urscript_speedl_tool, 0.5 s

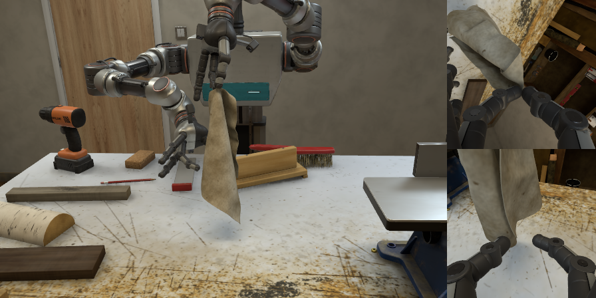R -63 376 912, 32 41 -86, -94 0 -35, 25, tips 0 -22 145, 23 103 129, 0 21 147, -23 103 129. L -20 167 860, -7 79 -61, 36 -55 -75, 0, tips 0 9 145, 23 -80 144, 0 -7 147, -23 -80 144. Base. Camera 535, -1 35 94, 100 4 0

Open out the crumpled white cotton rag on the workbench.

speedl(in_tool([0.030, -0.006, 0.019, 0.00, 0.00, 0.00]), a=5) # right
rq_move(203) # right
set_thumb([0.000, 0.000, 0.000]) # right
set_index([0.000, 0.000, 0.000]) # right
set_middle([0.000, 0.000, 0.000]) # right
set_ring([0.000, 0.000, 0.000]) # right
speedl(in_tool([0.000, 0.000, 0.000, 0.00, 0.00, 0.00]), a=5) # left
rq_move(254) # left
set_thumb([0.000, 0.000, 0.000]) # left
set_index([0.000, 0.000, 0.000]) # left
set_middle([0.000, 0.000, 0.000]) # left
set_ring([0.000, 0.000, 0.000]) # left
set_base([0.000, 0.000, 0.000])
